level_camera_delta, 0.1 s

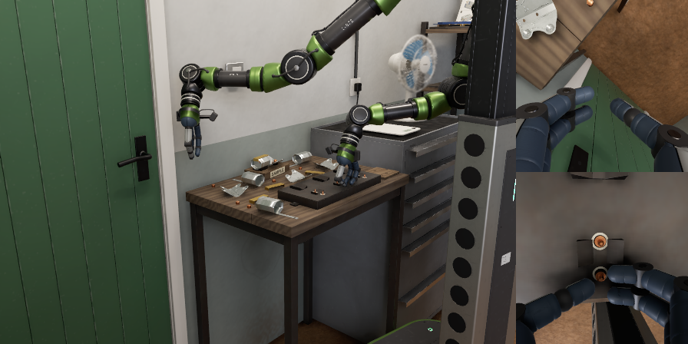R 294 527 1627, 3 99 11, 63 -10 77, 11, tips 0 -15 128, 12 14 131, -12 12 130. L -215 374 1525, 0 100 0, -11 0 -99, 17, tips 0 17 146, 12 -17 147, -12 -17 147. Base. Camera 558, -1 28 96, 100 2 0

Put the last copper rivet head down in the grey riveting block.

R500500500500500500507t500495502i500501500m500503501 L500500500500500500501t500500500i500499500m500499500 B500500500
